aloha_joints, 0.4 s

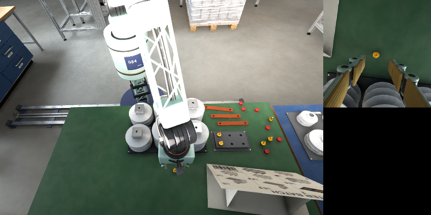R joints 0 55 90 0 36 20, 886 6 97, -2 0 -100, -34 -94 1, 64. Torso joints 202. Base. Camera 1078 -78 852, -56 14 -82, 32 94 -6
[-0.007, 0.962, 1.574, -0.001, 0.628, 0.353, 0.36, 0.202, 0.000, 0.000, 0.000]

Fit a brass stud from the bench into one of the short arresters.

[-0.008, 0.983, 1.575, 0.003, 0.584, 0.350, 0.36, 0.202, 0.000, 0.000, 0.000]
